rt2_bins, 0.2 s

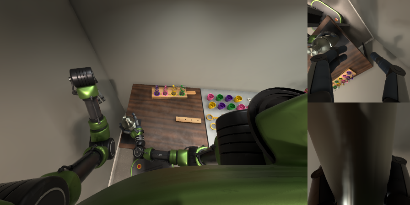R 427 97 113, 85 52 0, -52 85 -1, 96, tips 0 -75 146, 12 36 147, -12 41 147. L 536 200 322, 0 0 -100, 90 43 0, 56, tips 0 37 146, 12 -35 146, -12 -35 146. Base. Head -15 60. Camera 97 -17 885, 48 -13 -87, -27 -96 0

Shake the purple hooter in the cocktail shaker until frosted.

0 128 128 128 128 128 128 75 128 133 130 128 131 127 128 119 127 128 128 128 128 128 128 142 128 128 128 128 128 128 128 128 128 128 128 128 128 128
